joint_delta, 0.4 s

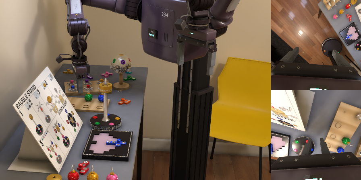R joints 105 59 -118 123 -72 -3 -4, 383 -240 144, 0 0 -100, -42 -91 0, 26. L joints -11 143 7 85 -84 52 97, 433 463 456, 0 0 -100, 0 -100 0, 110. Torso joints 781. Base. Camera 1446 1328 899, -62 -69 -37, -75 66 2

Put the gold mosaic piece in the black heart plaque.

R506718470489477460579500 L499500500500501499501500 B500500500
